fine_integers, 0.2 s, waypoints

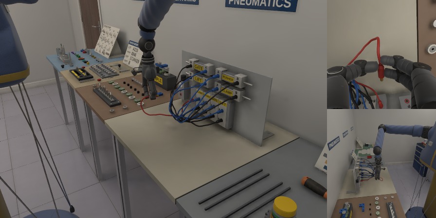R 668 -195 131, 3 0 -100, 32 95 0, 5, tips 0 -17 158, 15 6 161, -15 15 161. Base. Camera 41 -1212 639, 51 74 -43, 82 -58 -3
66803,-19476,13096,5083,30733,1,537,0,-1734,15812,1517,560,16062,-1517,1546,16060,0,0,0

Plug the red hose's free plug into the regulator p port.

70799,-16539,12530,2908,30722,67,0,0,-892,15368,1517,-128,15640,-1517,720,15683,2,-2,-2
